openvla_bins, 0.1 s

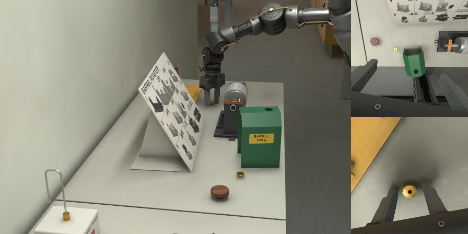R 157 -64 2102, 2 93 38, 75 -26 60, 44. L 136 -276 1448, 3 93 38, 41 -36 84, 110. Base. Camera 754, -3 -93 -38

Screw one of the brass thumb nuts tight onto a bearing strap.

128 128 128 128 128 128 43 128 128 128 128 128 128 255 128 128 128
